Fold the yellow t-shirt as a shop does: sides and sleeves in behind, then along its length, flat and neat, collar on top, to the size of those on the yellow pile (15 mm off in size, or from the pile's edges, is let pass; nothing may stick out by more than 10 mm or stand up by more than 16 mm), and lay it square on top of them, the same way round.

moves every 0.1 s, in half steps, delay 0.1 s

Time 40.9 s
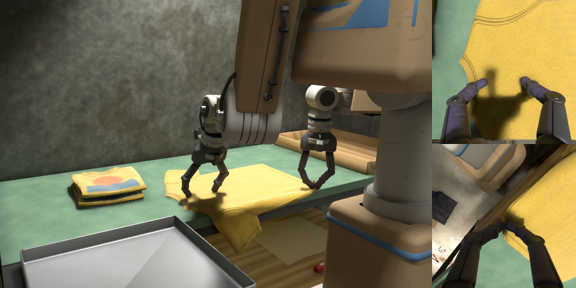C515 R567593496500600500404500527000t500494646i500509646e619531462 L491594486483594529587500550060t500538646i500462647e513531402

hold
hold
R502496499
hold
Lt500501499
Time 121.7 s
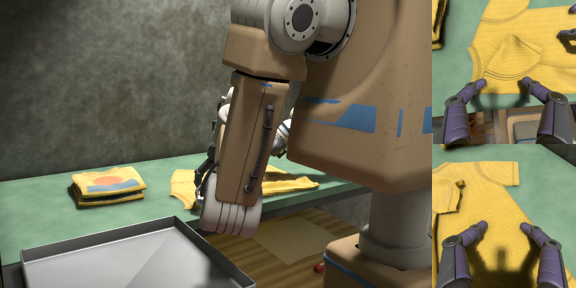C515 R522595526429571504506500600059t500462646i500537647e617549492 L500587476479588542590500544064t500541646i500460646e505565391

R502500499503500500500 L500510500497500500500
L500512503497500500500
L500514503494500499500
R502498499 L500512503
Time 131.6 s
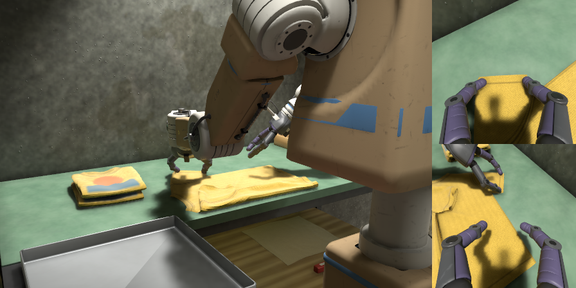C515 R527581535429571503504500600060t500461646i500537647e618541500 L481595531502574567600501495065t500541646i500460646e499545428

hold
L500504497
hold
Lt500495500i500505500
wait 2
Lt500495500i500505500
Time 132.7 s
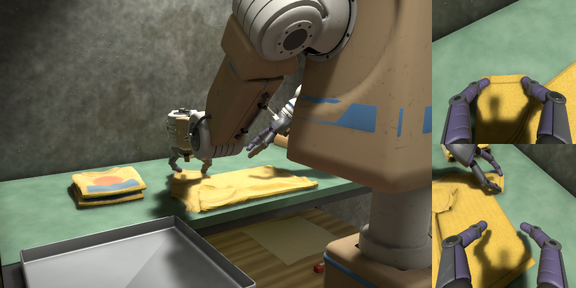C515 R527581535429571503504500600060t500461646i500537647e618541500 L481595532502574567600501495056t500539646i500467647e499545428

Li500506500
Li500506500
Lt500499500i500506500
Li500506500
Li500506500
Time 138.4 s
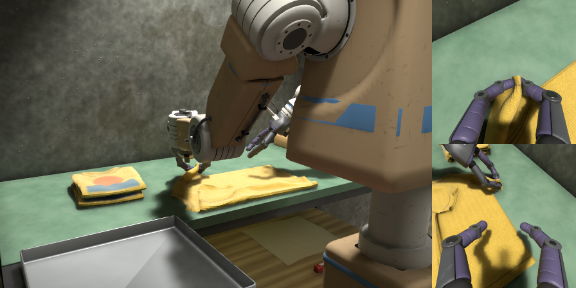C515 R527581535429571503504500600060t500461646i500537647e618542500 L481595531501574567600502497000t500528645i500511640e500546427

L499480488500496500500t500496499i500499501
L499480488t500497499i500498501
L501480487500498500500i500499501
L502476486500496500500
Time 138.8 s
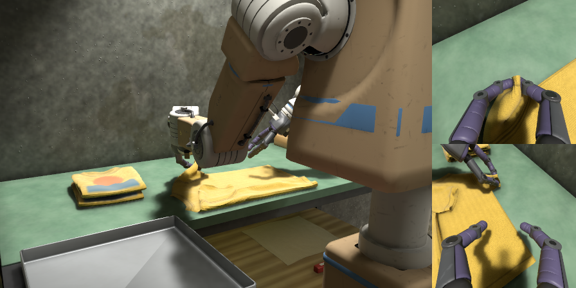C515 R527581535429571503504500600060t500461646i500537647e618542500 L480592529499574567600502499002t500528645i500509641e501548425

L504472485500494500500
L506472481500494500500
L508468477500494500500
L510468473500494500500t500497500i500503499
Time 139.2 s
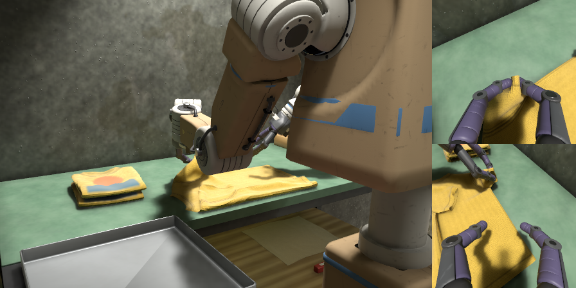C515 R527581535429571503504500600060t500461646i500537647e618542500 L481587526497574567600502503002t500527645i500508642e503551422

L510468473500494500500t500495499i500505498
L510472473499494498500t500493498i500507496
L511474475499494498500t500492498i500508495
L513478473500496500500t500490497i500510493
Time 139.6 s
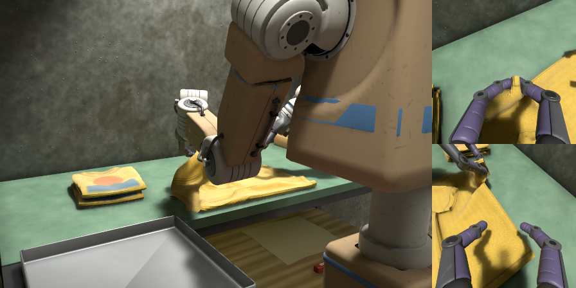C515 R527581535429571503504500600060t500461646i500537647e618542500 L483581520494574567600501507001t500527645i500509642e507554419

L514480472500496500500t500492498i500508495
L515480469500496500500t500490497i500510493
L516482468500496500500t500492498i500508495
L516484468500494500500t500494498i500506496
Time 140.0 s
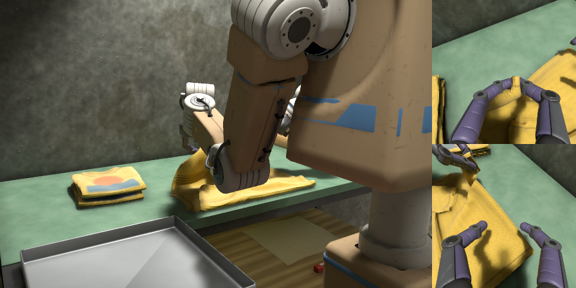C515 R527581535429571503504500600060t500461646i500537647e618542500 L485576515492574567599501511001t500526645i500509642e510557416

L515484469t500492498i500508495
L512486472499496498500t500490497i500510493
L511488475499496498500t500495499i500504498
L510490483500496500500t500498500i500501500
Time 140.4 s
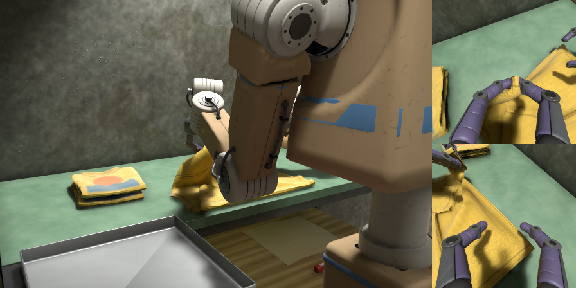C515 R527581535429571503504500600060t500461646i500537647e618542500 L489573508490574566599501514001t500526645i500509642e513559411

L506494488500496500500
L502498493500496500500
Lt500497499
L500496497
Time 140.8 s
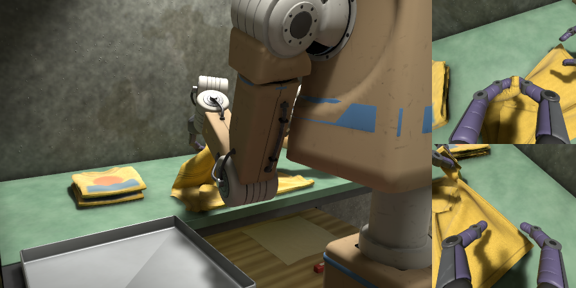C515 R527581535429571503504500600060t500461646i500537647e618542500 L490573506488574566599501517002t500527646i500508643e512560409

hold
hold
hold
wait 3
Re489502495
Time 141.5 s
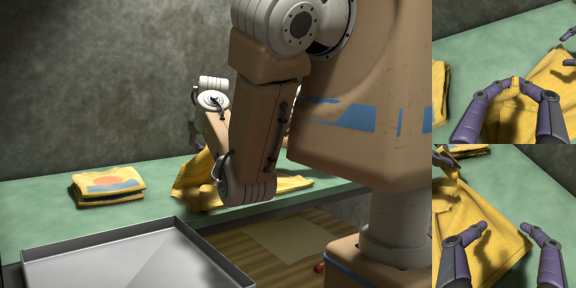C515 R527581535429571503504500600060t500461646i500537647e618542500 L490573506488574566598501517002t500526645i500508643e512560409

Re482506486
Re477508482
Re477506482
R502500503497496500500
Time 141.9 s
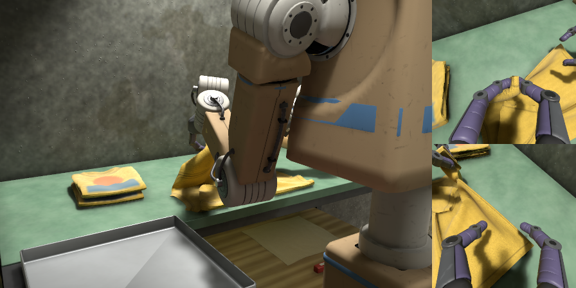C515 R527581535429571503504500600060t500461646i500537647e615543497 L490573506488574566598501517002t500526645i500508643e512560409

R504502509494492499500
R507504517494490499500
R508506524494488499500
R510508527493488500500
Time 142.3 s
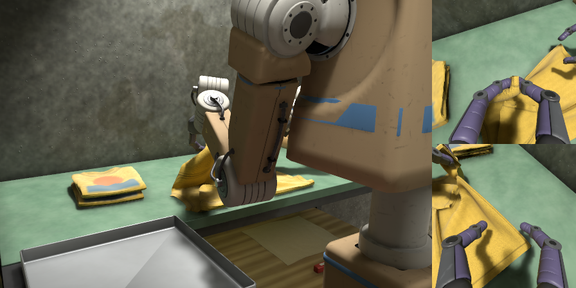C515 R528582538430571495497504600060t500461646i500537647e613539500 L490573506488574566598501517002t500526645i500508643e512560409

R511510529493490500500e480416544
R513508545502496499500e479428533
R510512527499494498500e486458515
R506516488492488499500e493490500
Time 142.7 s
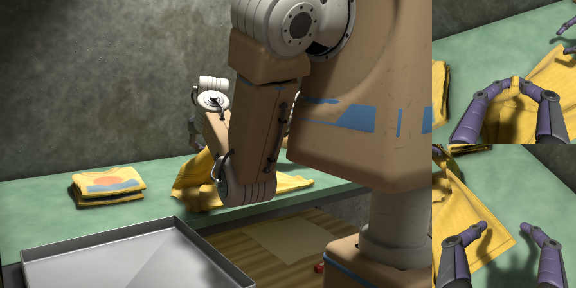C515 R530585548430571490492506599060t500461646i500537647e610524508 L490573506488574566598501517002t500526645i500508643e512560409

R503518473492490499500e494510492
R503518488e495516489
R504518495e495516489
R503518498e496514488
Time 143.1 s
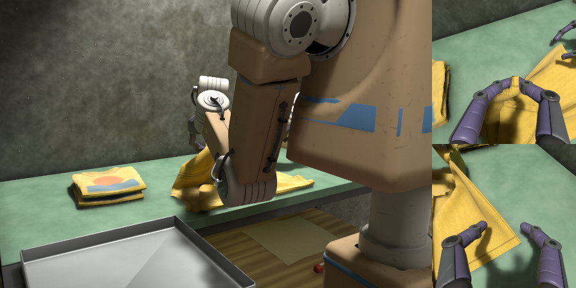C515 R530589545431570482486511598060t500461646i500538647e609524508 L490573506488574566598501517002t500526645i500508643e512560409

R505518496
R504514495
R502508493e493510490
R504502492e493516488
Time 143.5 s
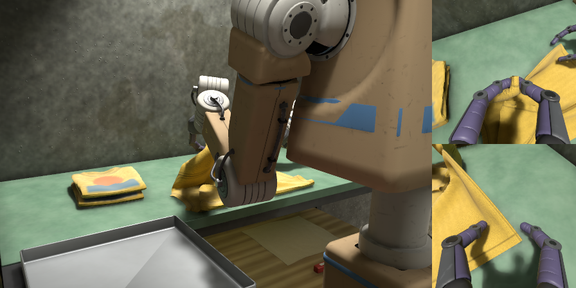C515 R531594545431570482486511598060t500461646i500538647e608526506 L490572506488574566598501517002t500526645i500508643e512560409

R505500489e495520486
R504498485
R505496479
R507496475
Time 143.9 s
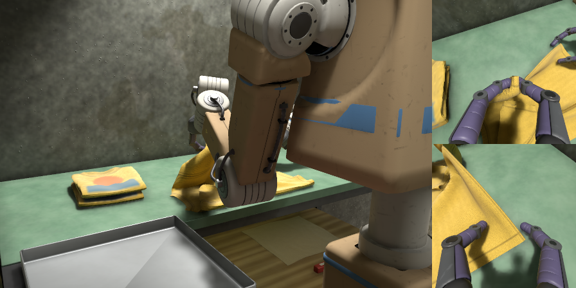C515 R531594544431570483486510598060t500461646i500538646e607530503 L490573506488574566598501517002t500526645i500508643e512560409

R508496474e505520486
R507496475e506514491
R507496475
R507496475
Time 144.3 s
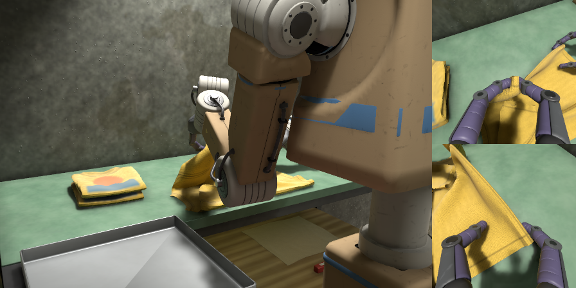C515 R532594539431571483486510599060t500461646i500538646e607536499 L490572506488574566598501517002t500526645i500508643e512560409

R507496475
R506496478
R507496482
hold
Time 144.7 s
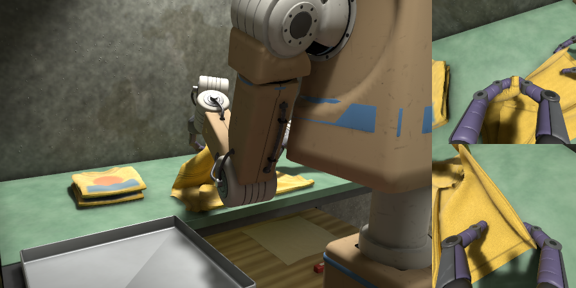C515 R533594535431570483486510599060t500461646i500538646e607540495 L490573506488574566598501517002t500526645i500508643e512560409

R502496493
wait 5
R499496496
hold
hold
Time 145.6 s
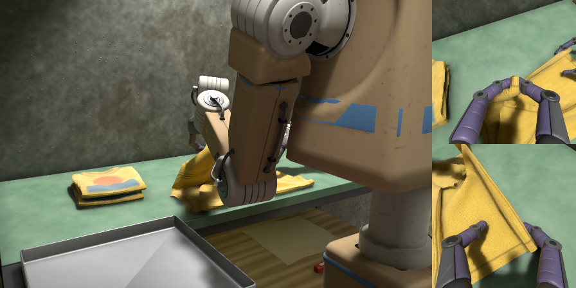C515 R534594534431570483486511598060t500461646i500538646e607541494 L490573506488574566598501517002t500526645i500508643e512560409

Rt500501500i500499500
R502496499t500505500i500495500
R501496502
R500494503t500505500i500495500
R500494503t500505500i500495500
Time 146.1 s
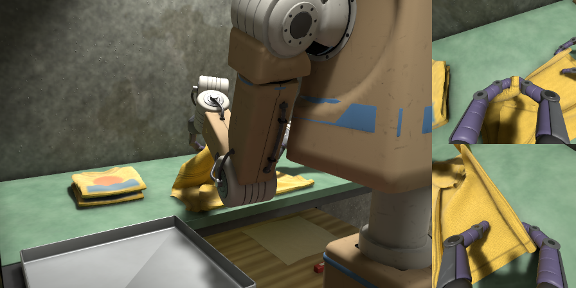C515 R533594535431570483486511598052t500466646i500534647e607541494 L490573506488574566598501517002t500526645i500508643e512560409

R502496503t500505500i500495500
R502496503t500505500i500495500
R502496503t500505500i500495500
R501496502t500505500i500495500
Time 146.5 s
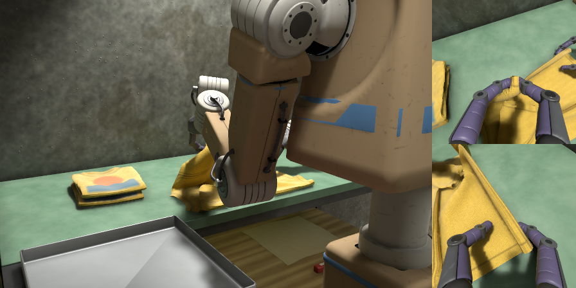C515 R533594536431570483486511598041t500472646i500529647e607540496 L490573506488574566598501517002t500526645i500508643e512560409

R500496503t500505500i500495500
R500494503t500505500i500495500
R501494502t500505500i500495500
R501496502t500505500i500495500
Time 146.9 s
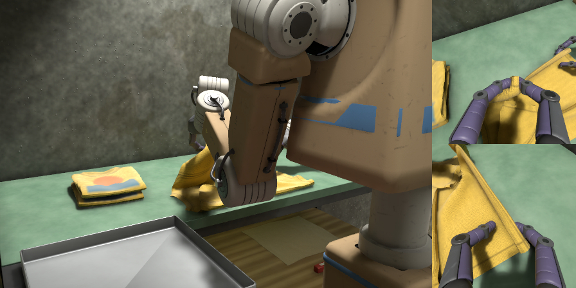C515 R533594537431570483486511598029t500478646i500523647e607538497 L490573506488574566598501517002t500526645i500508643e512560409

R500496503t500505500i500495500
R500496503t500505500i500495500
R502494503t500505500i500495500
R502496503t500505500i500495500
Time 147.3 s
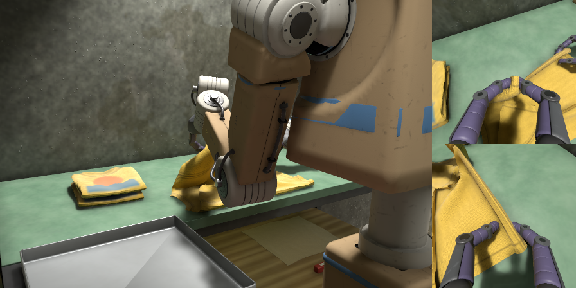C515 R533594539431570483486511598017t500484646i500517647e608537498 L490573506488574566598501517002t500526645i500508643e512560409

R501496502t500505500i500495500
R501496502t500505500i500495500
R500494503t500505500i500495500
R500494503t500505500i500495500
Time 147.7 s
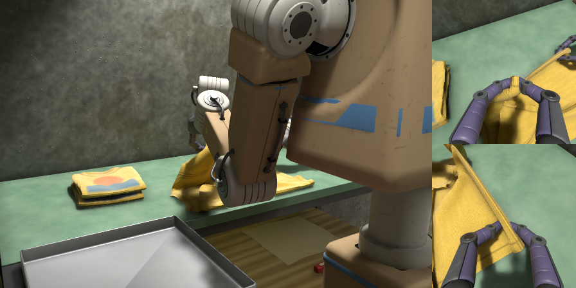C515 R533594540431570483486511598005t500491646i500512647e608536500 L490573506488574566598501517002t500526645i500508643e512560409

R501496502t500505500i500495500
Rt500505500i500494500
Rt500506499i500493499
Rt500503499i500496499
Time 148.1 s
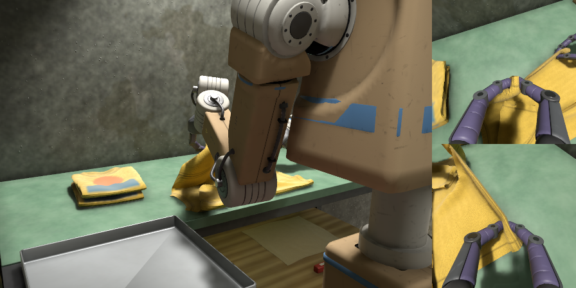C515 R532594541431570483486511598001t500493647i500510648e608534501 L490573506488574566598501517002t500526645i500508643e512560409

Rt500510495i500487494
Rt500515492i500478489
Rt500520490i500473485
hold
Rt500519490
hold
hold
hold
hold
R502494496
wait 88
Re507488512
Re511478522
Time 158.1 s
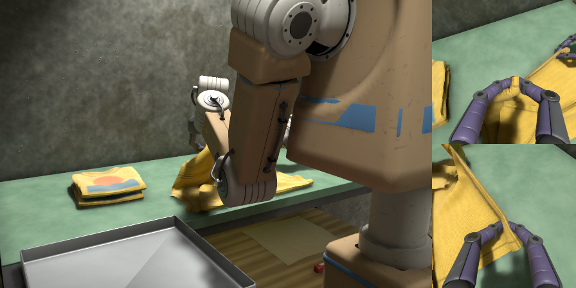C515 R532594541431570483486511598000t500493647i500509648e608534501 L490573506488574566598501517002t500526645i500508643e512560409

Re510470525
Re508470521
R506494495502500499500
R506494495505500496500
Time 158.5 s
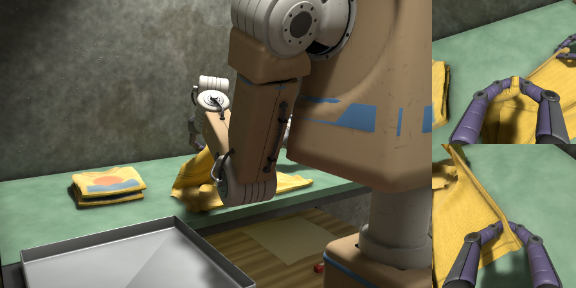C515 R532594541431570483486510598000t500493647i500509648e610529505 L490572506488574566598501517002t500526645i500508643e512560409

R508494494508500497500 L500498497500498500500
R510490493506498498500
R513490491505498496500 L502498499
R514490492505498496500 L503498498
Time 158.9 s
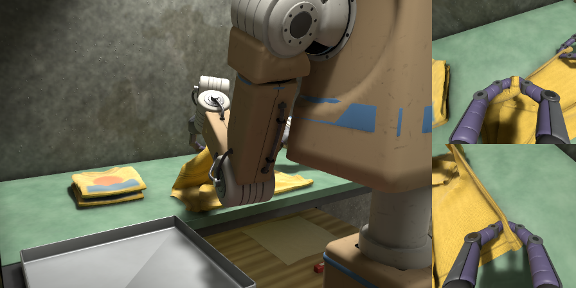C515 R534593541433573486486506599000t500493647i500509648e611532504 L490573506487574566598501518002t500526645i500508643e511560409

R514490492506498498500 L502498496500498500500
R516490491505498496500 L502498496
R516490491505500496500 L502498499
R514490492505500496500 L503500498502498499500
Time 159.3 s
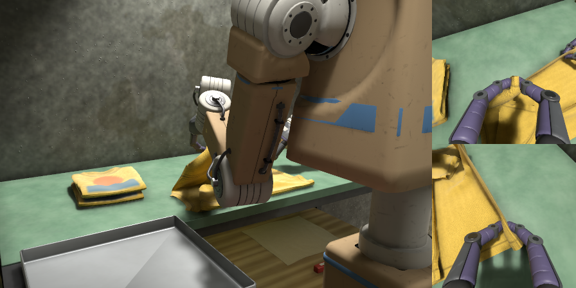C515 R537592540435575488485503599000t500493647i500509648e612536501 L490573506487574566598501519002t500526645i500508643e510560408

R514490492506498498500
R513490491506498498500
R513490491505498496500 L502498496501498502500
R510490490505498496500 L504500495501496502500
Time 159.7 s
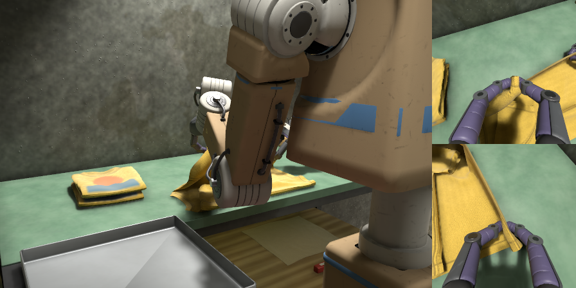C515 R540590539437577491484498599000t500493647i500509648e613540498 L491573505486574566598500520002t500527645i500508643e510561408

R510488490505498496500 L502498493500496500500
R509488489506498495500 L502498493502496499500
R511490487506498495500 L504498492502496499500
R512488489508500497500 L506500491500496500500
